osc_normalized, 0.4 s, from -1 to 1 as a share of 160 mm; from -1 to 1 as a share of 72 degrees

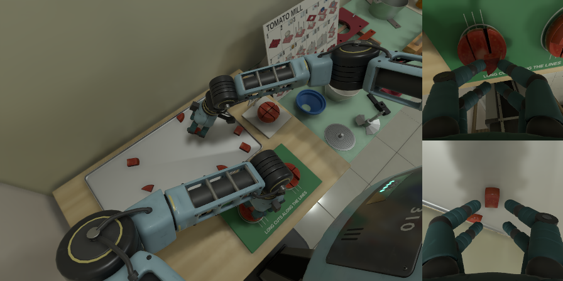R 550 3 909, 30 22 -93, -63 78 -2, 31, tips 19 -24 131, 19 24 131, -19 23 131, -19 -23 131. L 213 28 934, -22 -2 -98, -19 -98 7, 14, tips 18 14 131, 19 -17 131, -19 -10 129, -19 12 129. Base. Camera 247 207 1554, 31 -29 -90, -64 -76 2

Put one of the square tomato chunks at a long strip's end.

[0.013, 0.003, -0.001, 0.008, -0.002, -0.009, 0.44, 0.000, 0.000, 0.000, 0.000, 0.000, 0.000, 0.000, 0.000, 0.000, 0.000, 0.000, 0.000, -0.010, -0.011, 0.000, 0.000, 0.000, 0.000, 1.00, 0.000, 0.000, 0.000, 0.000, 0.000, 0.000, 0.000, 0.000, 0.000, 0.000, 0.000, 0.000, 0.000, 0.000, 0.000]
